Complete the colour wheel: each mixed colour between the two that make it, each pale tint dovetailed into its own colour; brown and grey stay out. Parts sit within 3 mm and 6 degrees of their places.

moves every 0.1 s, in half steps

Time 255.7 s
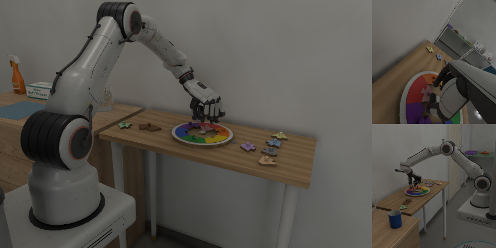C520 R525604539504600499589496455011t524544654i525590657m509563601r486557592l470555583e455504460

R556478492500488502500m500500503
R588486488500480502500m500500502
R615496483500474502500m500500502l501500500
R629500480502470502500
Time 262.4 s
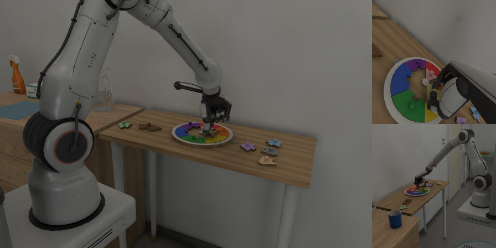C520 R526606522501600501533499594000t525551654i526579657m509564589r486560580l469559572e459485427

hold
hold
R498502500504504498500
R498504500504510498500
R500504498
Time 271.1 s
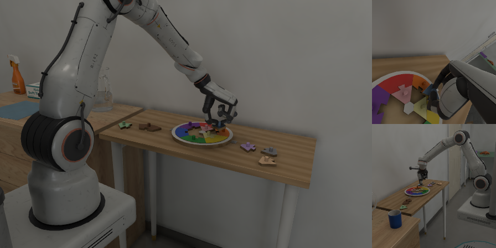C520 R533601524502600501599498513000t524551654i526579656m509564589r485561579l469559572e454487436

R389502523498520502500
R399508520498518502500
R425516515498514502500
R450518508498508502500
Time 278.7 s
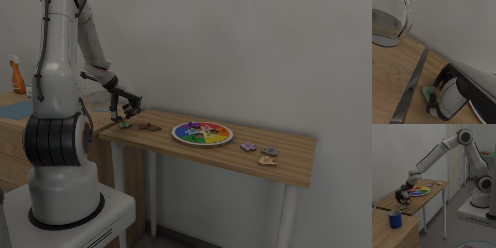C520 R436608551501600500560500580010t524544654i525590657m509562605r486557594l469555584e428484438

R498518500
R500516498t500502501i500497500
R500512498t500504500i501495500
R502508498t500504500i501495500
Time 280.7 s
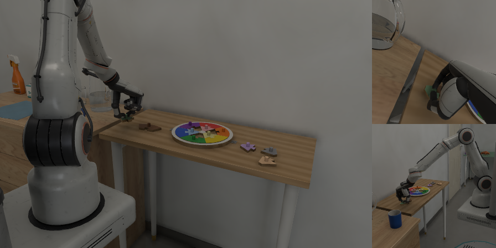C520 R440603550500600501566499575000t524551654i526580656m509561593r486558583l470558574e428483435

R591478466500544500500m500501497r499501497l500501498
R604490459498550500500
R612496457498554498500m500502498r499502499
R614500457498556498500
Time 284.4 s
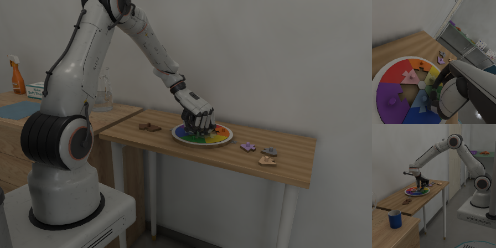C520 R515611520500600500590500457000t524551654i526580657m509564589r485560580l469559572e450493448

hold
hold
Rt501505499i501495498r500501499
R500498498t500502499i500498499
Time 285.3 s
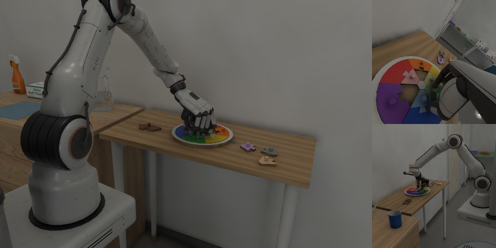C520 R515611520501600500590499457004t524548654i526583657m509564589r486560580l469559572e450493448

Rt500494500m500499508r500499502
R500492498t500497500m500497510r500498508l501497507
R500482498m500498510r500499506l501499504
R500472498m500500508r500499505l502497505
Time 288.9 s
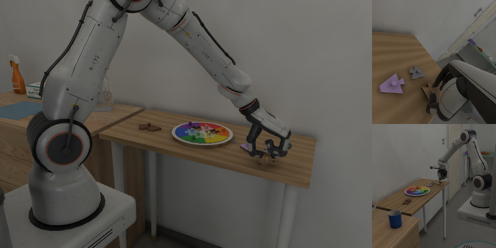C520 R571610472501600500600499498010t524544654i525590657m509562605r486557594l470555584e467486421

R500514500t500505501i500495500
R498508498i500495500
Rt500504500i501494500
Rt500503500i501494500
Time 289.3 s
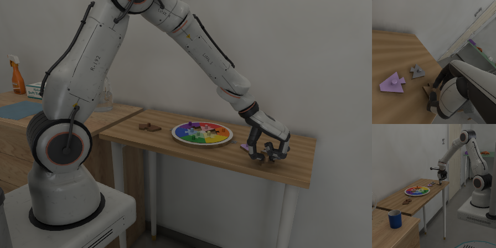C520 R571612472501600500600499498002t524549655i525583657m509562605r486557594l470555584e468486422

Ri501494500
Rt500503500i500494500
Rt500500498i500498498r500500499
Rt501503497i501496497m500500497r500500497l501501497
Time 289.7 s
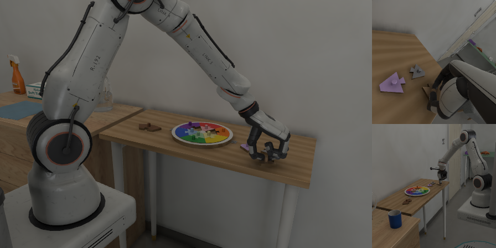C520 R571612471501600500600499498000t524549655i526580657m509562605r486558594l470555584e467486422

Rt501506496i501494495m500499495r500500496l501501496
Rt501507497r500500496
Rt501507498i501493497m500500495r500500496l501501496
R500492500m500500495r500500496
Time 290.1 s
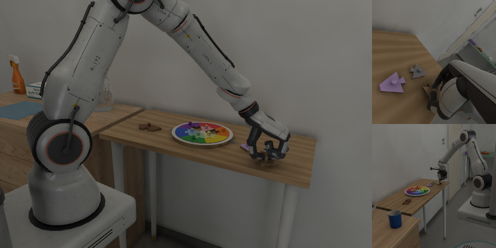C520 R571612471501600500600499498000t525551654i526579656m509561599r486558588l470557579e467486422

R500484500r500500496l501501497
R498472500m500500496r500501496l500501497
R494466502m500500496r500501496l500501497
R487462515500504500500
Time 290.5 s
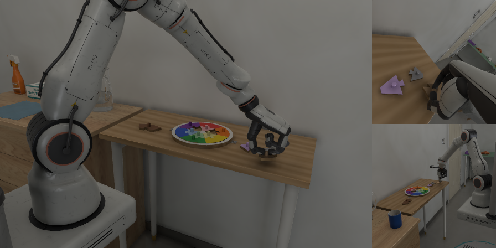C520 R571606472502600500600498497000t525551654i526579656m510561593r486558584l470558575e465485421

R475464531500508500500m500501496r499501496l500501497
R458472558500512500500
R443480579498516500500
R434490591498518500500m500502498r500502498l500501499
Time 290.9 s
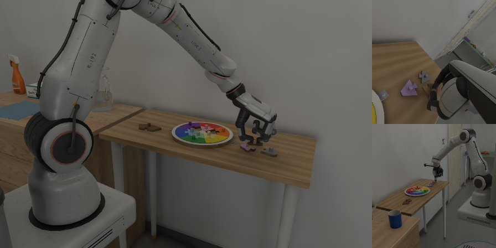C520 R561601486502600500599498487000t525551654i526579656m510562590r486559581l469559573e461484424

R428494597500520502500
R426498597500522502500
R428500597500520502500
R428500599500520502500
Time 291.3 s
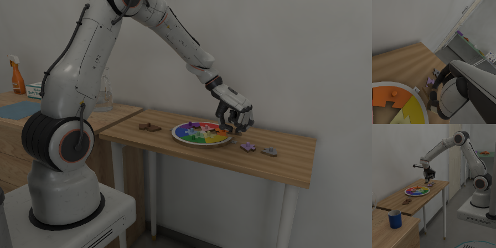C520 R546601507502600500596498472000t525551654i526579656m510564589r486560579l469560572e459488436

R428500597500520502500
R430504593500520502500
R440508583500518502500
R455512564500512502500
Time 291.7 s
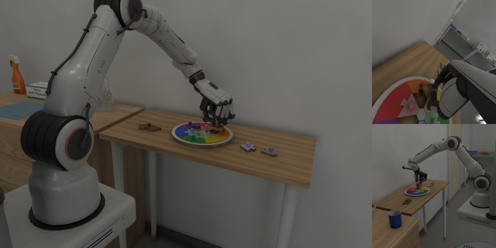C520 R533602527501600499591498458000t525551654i526579656m510564589r486560579l469560572e457496450

R470516541500508502500
R485516519
R496514506
R500510500
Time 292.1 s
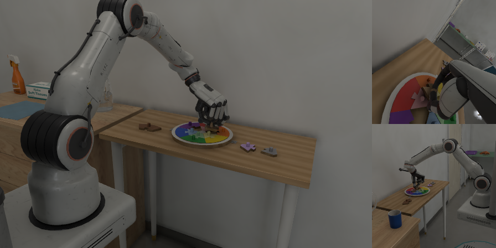C520 R529605531501600499590499456000t525551654i526579656m510564589r486560579l469560572e457501455

R502508498502500500500
hold
hold
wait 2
R500500498
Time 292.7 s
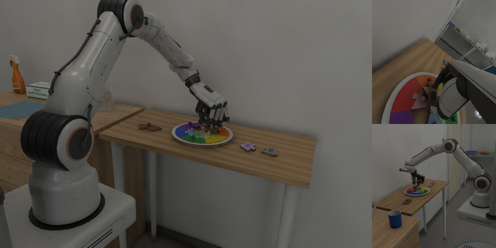C520 R530606531501600500590499456000t525551654i526579656m510564589r486560579l469560572e457501455

R500500496
hold
hold
hold
R502500498
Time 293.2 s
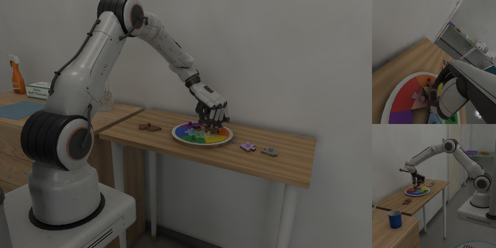C520 R530607531501600500590499456000t525551654i526579656m510564589r486560579l469560572e457501455

R502502496502498498500
R502504494
R502502494
R502502494
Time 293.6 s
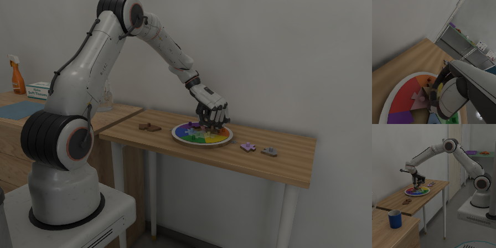C520 R530608530502600500590499456000t525551654i526579656m510564589r486560579l469560572e457500455

R502502496
hold
R500500498
R498500500
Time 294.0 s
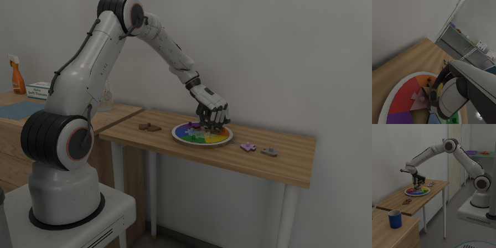C520 R530608530502600500590499456000t525551654i526579656m510564589r486560579l469560572e457500455

hold
R500500500
R502500498
R502502498
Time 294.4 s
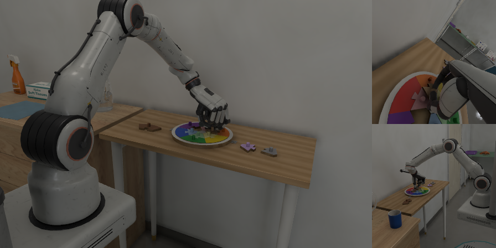C520 R531609530502600500590499456000t525551654i526579656m510564589r486560579l469560572e457501455

R500506498
R498508498
R498506498
R500504498
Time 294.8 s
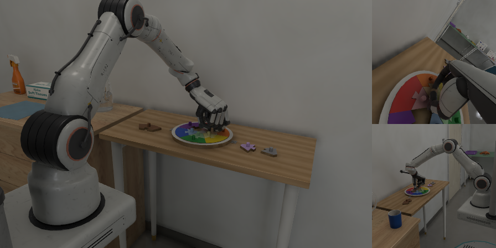C520 R530610530502600500590499456000t525551654i526579656m510564589r486560579l469560572e458501456

hold
hold
hold
R500498496t500503499i501497499
R500496496t500500499i500499500
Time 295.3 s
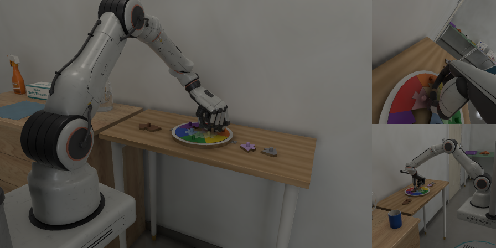C520 R530611530502600500590499456000t525550654i526579656m510564589r486560579l469560572e458501456

R500496498t500499500i500501500
Rt500498500i499502500
Rt500498500i499502499
Rt500497500i500503500
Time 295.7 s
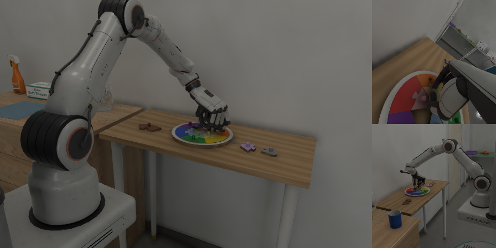C520 R530610530502600500590499456004t524548654i526581657m510564589r486560579l469560572e458501456

Rt500494500i499507500m500498506r500500504l501497503
Rt500497500i499507500m500497510r500498505l500498504
R500492498m499498512r500497510l501497508
R500482498m499500509l501499505
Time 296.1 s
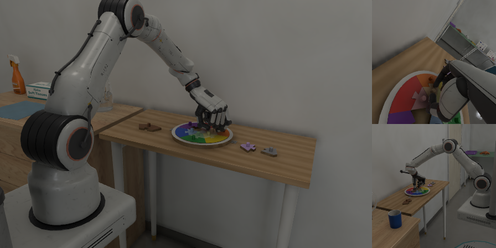C520 R530610530502600500590499456010t524544654i525589656m509561598r486558585l469557577e458501455

R500472498m499501507r500500505l500499503
R502466496m500500503r500500503l500500502
R510466490500498500500m500500503r500500503l500500502
R519470479500496500500l501500502
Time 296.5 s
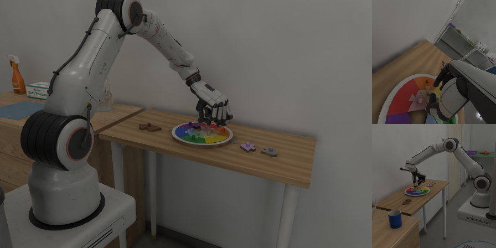C520 R531604529502600500590498457010t524544654i525590657m509561604r486558591l469556581e457499453

R540482460500490500500r500500502l501500502
R562490441500484502500m500501501l501500502
R577496425500482502500l500500502
R584498416500480500500l500499502
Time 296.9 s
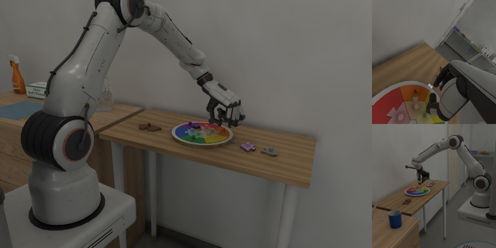C520 R543601518501600500594499467010t524544654i525590657m509562605r486558593l470556583e460493444

R583502418500478500500
R577506427500480500500
R558512443500486500500
R536518462500492500500
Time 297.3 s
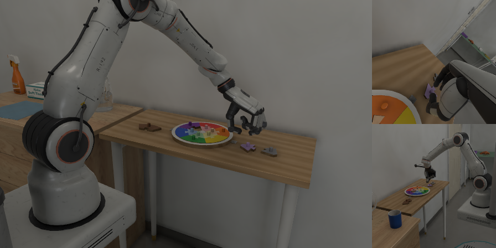C520 R559603502499600500598501481010t524544654i525590657m509562605r486558593l470555585e464490436

R517520479500496498500
R506516492
R500512498
R498508500
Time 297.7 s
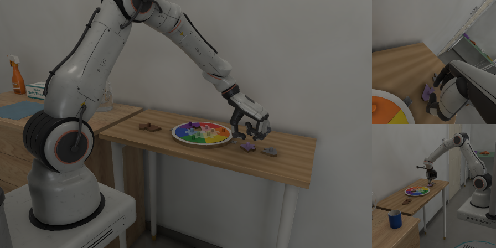C520 R561607500500600500598500482010t524544654i525590657m509562605r486557593l470555585e466491435

R498506500
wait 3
R500498498
hold
R500504498
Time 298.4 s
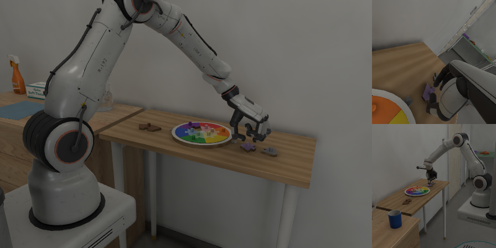C520 R561608500500600500598500482010t524544654i525590657m509562605r486557593l470555585e466491436

R498510498
R498518498
R500518498t500502500i500497500
R500514498t500505500i501495500
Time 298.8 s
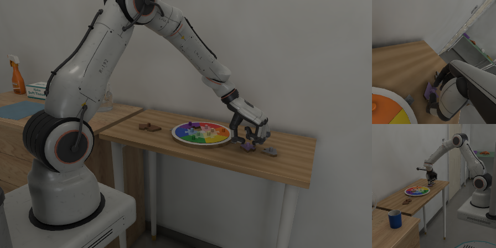C520 R561611500500600500598500482010t524545654i525589657m509562605r486557593l470555585e467492437

R500506498
Ri501495500
R498498500t500502501i500495500
Rt500502500i500495500
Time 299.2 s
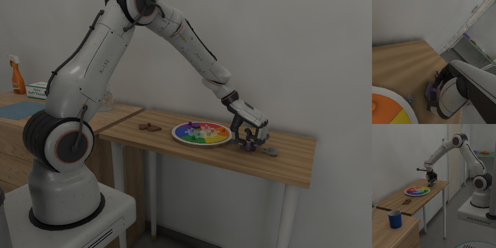C520 R561612500500600500598500482002t524549654i526583657m509562606r486557593l470555585e468493437

Rt500503500i500495500
R500498498t500499500i500499500
Rt501502499i501497498m500500499r500500499l501500499
Rt501505497i501495496m500500495r500500496l501501496
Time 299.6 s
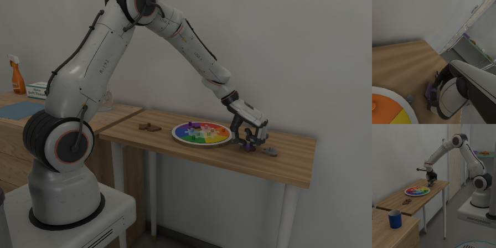C520 R561612500500600500598500482000t525550655i526581657m509562605r486557593l470555584e468493437

Rt501507497i501493496
Rm500500495r500500496l501501496
R498492498t500507498m500500495r500500496l501501496
R498484498r499500496
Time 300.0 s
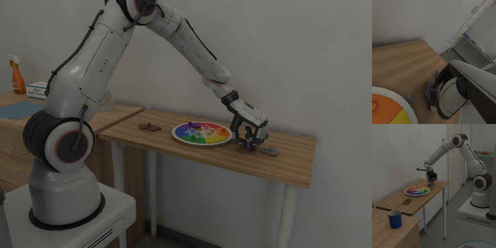C520 R561611500500600500598500482000t524551654i526580656m509562598r486557587l470557579e467493437

R500472500i501493497m500500496r499501496l500501497
R498466502500496498500t501506497m500500496r500501496l500501497
R492462506500486498500
R482464511500472500500m500500496r500501496l500501497
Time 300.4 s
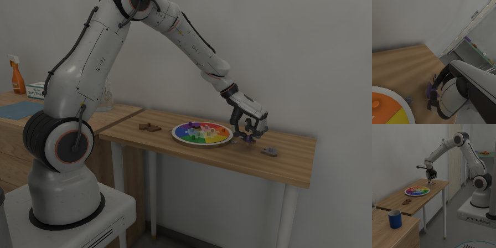C520 R560605501501600500599499489000t524551654i526580656m509562593r486558583l470558575e465490435

R473470519500454502500m500501496l500501497
R463480528500440502500
R461488530502436502500m500502498r499502498
R461496528502438502500
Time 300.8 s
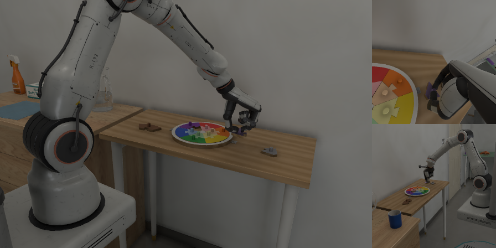C520 R553601507501600499595500532000t524551654i526580656m509564590r486560580l469559573e460486429

R469498521502448502500
R475498517502458502500
R479498515504464502500
R481500515502466502500
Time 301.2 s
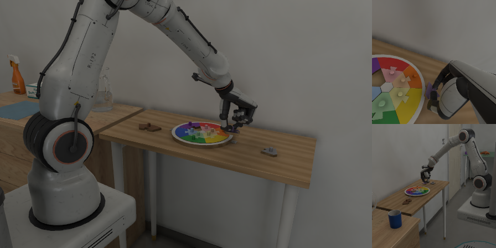C520 R548601512501600499580500560000t524551654i526580656m509564589r486560580l469559573e460484426

R481498513502468500500
R481498513502468502500
R479498513502468502500
R479500515502466502500
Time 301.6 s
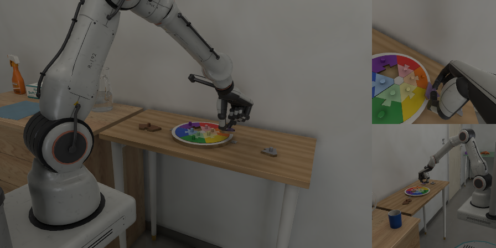C520 R544601515501600499563500578000t524551654i526580656m509564589r486560580l469559573e460484426

R479500517502466502500
R479498517502464502500
R473498519502456502500
R469498523502450502500
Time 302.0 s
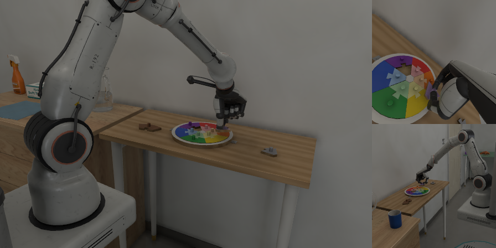C520 R539601519502600500536500593000t524551654i526580656m509564589r486560580l469559573e462486427

R463498530502440504500
R457498534502430504500
R454498536502422504500
R452498538502418504500
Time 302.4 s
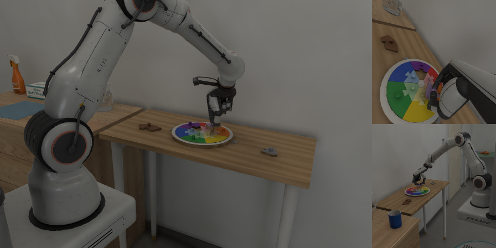C520 R530601527502600500484500599000t524551654i526580656m509564589r486560580l469559573e469490432

R452498538502418504500
R452500538500418504500
R452502538500420504500
R454506536500426504500
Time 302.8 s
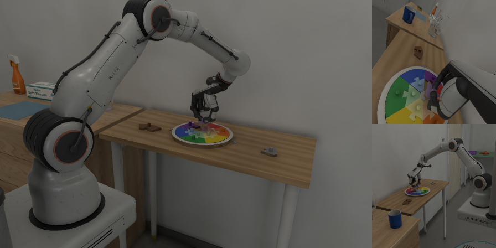C520 R520601536502600502431500572000t524551654i526580656m509564589r486560580l469559573e476501443

R463510528500440504500
R475516517498458504500
R484518509498476502500
R492516502
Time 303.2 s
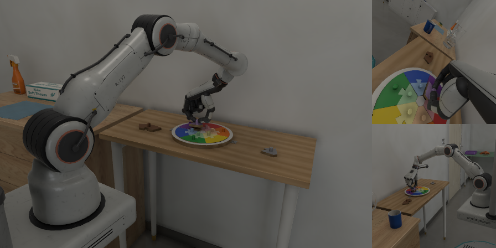C520 R515605540501600502414500550000t524551654i526580656m509564589r486560580l469559573e479512452

R498512500
R500510498500500502500
R500506498
hold
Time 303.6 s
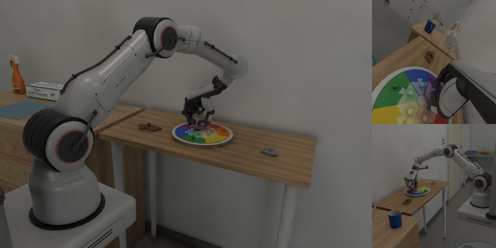C520 R515607540500600502413499550000t524551654i526580656m509564589r486560580l469559573e480513453

hold
R498502500500504502500
R498504500500506504500
R498506502
